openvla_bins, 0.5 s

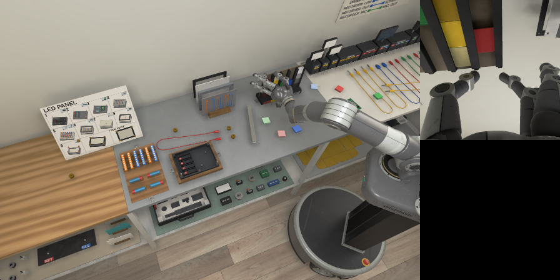R 334 -350 1560, -37 -80 47, -92 23 -32, 42, tips 0 -35 176, 30 109 169, 0 30 179, -30 110 168. Base. Camera 1334, 0 -54 -84

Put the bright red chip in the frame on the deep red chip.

182 143 98 85 134 152 93 128 125 128 128 139 119 128 133 128 128 139 120 128 128 128
